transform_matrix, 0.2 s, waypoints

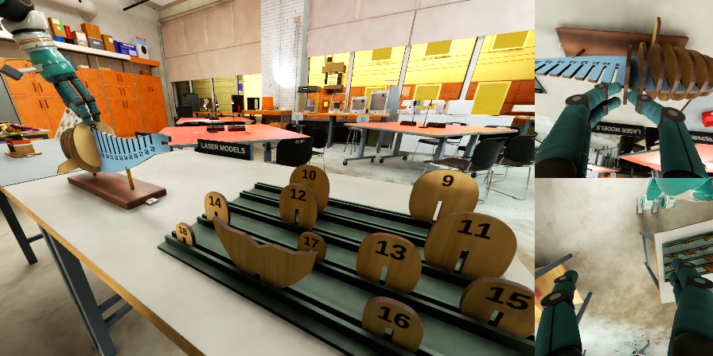R 292 -328 1333, 0 0 -100, 0 100 0, 126, tips 0 -75 146, 12 74 147, -12 74 147. L 275 763 1037, 30 -1 -96, -19 98 -7, 8, tips 0 14 146, 12 -11 147, -12 -11 147. Base. Head 41 20. Camera 178 62 1065, 71 62 -34, 66 -75 0
right matrix: -1.000 0.000 0.004 0.292 0.000 1.000 -0.002 -0.328 -0.004 -0.002 -1.000 1.333; gripper: 0.126; thumb: 0.000 -0.075 0.146; index: 0.012 0.074 0.147; middle: -0.012 0.074 0.147
left matrix: -0.937 -0.189 0.295 0.275 -0.200 0.980 -0.008 0.763 -0.288 -0.066 -0.955 1.037; gripper: 0.008; thumb: 0.000 0.014 0.146; index: 0.012 -0.011 0.147; middle: -0.012 -0.011 0.147
base: 0.000 0.000 0.000
head: 0.719 0.349

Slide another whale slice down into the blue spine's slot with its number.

right matrix: -1.000 0.000 0.005 0.291 0.000 1.000 -0.001 -0.329 -0.005 -0.001 -1.000 1.333
left matrix: -0.945 -0.144 0.294 0.288 -0.158 0.987 -0.021 0.737 -0.288 -0.067 -0.955 1.051; gripper: 0.028; thumb: 0.000 0.025 0.145; index: 0.012 -0.022 0.147; middle: -0.012 -0.021 0.147
head: 0.718 0.349
